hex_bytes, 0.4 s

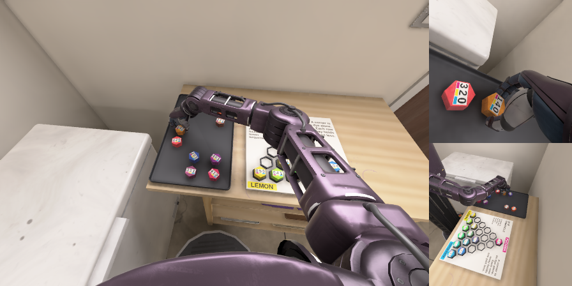R -140 508 432, 0 100 0, -88 0 47, 41, tips 12 12 105, 20 66 106, 5 65 105, -8 34 56, -18 33 50. Base. Camera 1385, 0 82 57, 100 0 0

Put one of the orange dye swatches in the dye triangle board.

7FB80380B800800800ABB7FF89B8008007718008007767FE800800800800800800800800800
